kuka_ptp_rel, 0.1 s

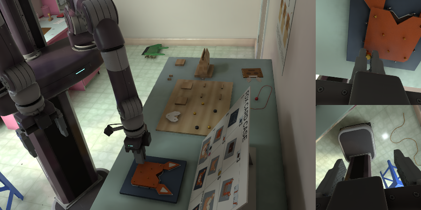R joints -5 7 32 131 0 10 5, 287 -170 221, 0 0 -100, 0 -100 0, 94. L joints -21 52 33 80 0 15 47, 426 45 45, 1 0 -100, 43 -90 0, 11. Torso joints 803. Base. Camera 962 -363 746, -58 57 -59, 75 65 -11

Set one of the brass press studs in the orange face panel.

L: PTP_REL {A1 0.07, A2 0.37, A3 0.03, A4 -0.25, A5 0.03, A6 -0.12, A7 -0.35}
L: GRIP(0.3)
